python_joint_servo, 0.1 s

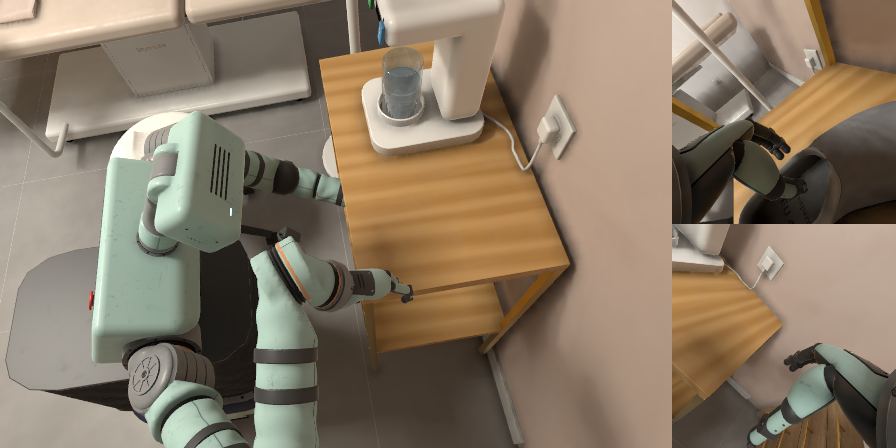R joints 145 83 -67 124 136 -119 114, 511 -167 949, 0 0 -100, 100 0 0, 81, tips 13 -10 103, 18 89 104, 3 90 105. L joints 59 22 -22 58 29 -106 155, 652 285 379, 16 -6 -99, 4 -100 7, 37, tips 13 -14 105, 18 -64 105, 3 -64 105. Torso joints 14. Camera 490 -383 1627, -2 46 -89, 98 -15 -9
right.servo_j([2.532, 1.449, -1.177, 2.170, 2.371, -2.072, 1.995])
right.gripper.move(0.081)
right.move_thumb(0.013, -0.010, 0.103)
right.move_index(0.018, 0.089, 0.104)
right.move_middle(0.003, 0.090, 0.105)
left.servo_j([1.034, 0.385, -0.381, 1.012, 0.507, -1.851, 2.708])
left.gripper.move(0.037)
left.move_thumb(0.013, -0.014, 0.105)
left.move_index(0.018, -0.064, 0.105)
left.move_middle(0.003, -0.064, 0.105)
torso.move(0.014)

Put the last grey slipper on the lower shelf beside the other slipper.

left.servo_j([0.938, 0.425, -0.336, 1.269, 0.561, -2.018, 2.664])
left.move_index(0.018, -0.063, 0.105)
left.move_middle(0.003, -0.065, 0.105)
